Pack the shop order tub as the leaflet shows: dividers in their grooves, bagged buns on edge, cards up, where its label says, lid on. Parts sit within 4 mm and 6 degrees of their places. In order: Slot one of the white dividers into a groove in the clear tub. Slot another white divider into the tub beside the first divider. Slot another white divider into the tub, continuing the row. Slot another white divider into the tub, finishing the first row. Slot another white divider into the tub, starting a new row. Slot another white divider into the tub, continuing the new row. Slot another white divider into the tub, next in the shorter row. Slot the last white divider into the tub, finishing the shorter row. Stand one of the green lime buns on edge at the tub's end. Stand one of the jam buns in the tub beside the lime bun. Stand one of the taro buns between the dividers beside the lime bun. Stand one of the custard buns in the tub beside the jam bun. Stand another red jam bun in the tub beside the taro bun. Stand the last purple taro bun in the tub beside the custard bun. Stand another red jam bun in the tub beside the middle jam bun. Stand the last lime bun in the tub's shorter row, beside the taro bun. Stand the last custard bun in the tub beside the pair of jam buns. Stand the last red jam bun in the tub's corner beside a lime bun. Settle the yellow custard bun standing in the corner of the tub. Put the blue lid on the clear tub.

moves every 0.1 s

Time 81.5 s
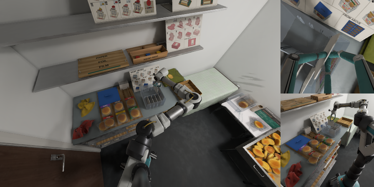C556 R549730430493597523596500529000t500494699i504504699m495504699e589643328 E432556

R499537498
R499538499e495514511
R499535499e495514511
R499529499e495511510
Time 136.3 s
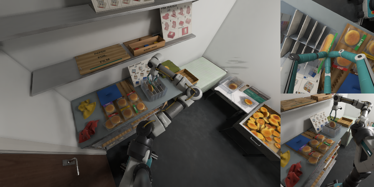C556 R528692408492600496409491460003t500494699i507505698m493505698e584631333 E432556

R500544498
R500547499500501500500
R499548499t500502499m500498500
R499547500
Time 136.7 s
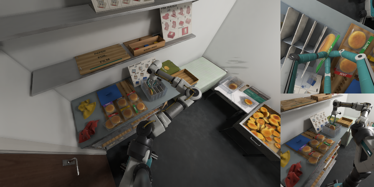C556 R528709408492600496409491461004t500494699i508505698m493505698e585633333 E432556

R498546500
R498543500
R498538499i499499500m500499500e497511508
R499531499
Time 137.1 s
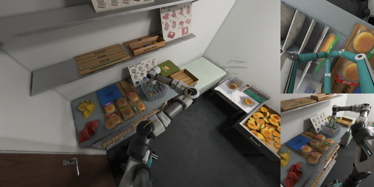C556 R528724408492600496409491461004t500494699i508506698m493505698e585636334 E432556

R499523499
R500515499
R499508499
hold
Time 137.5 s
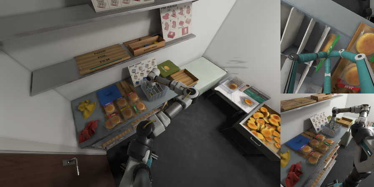C556 R528729408492600496409491461004t500493699i508505699m493506698e584637335 E432556

hold
hold
R499498498
R499497498t500499500i501500500m498500501
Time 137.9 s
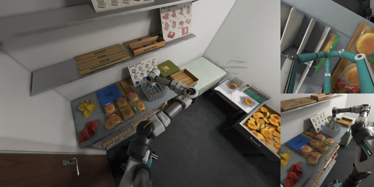C556 R528729408492600496409491460004t500493699i508505699m493506698e584637335 E432556

R499496499t500494500i504502500m495501501
R499494499t500491500i506503501m494502501
R500491499i506503502m495503501
R500487499i505503501
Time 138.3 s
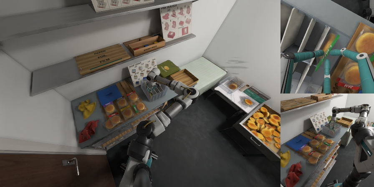C556 R528727408492600496409491461018t500484699i514507700m487508699e585637335 E432556

R500482499m499501500
R500481499i500501500
R500486499i499500500
R500492499
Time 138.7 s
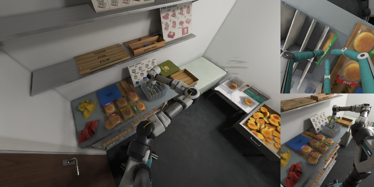C556 R528722408492600496408491461020t500484699i515509700m486508699e585636334 E432556

hold
hold
hold
R498506499500501500500
R498514498500502500500
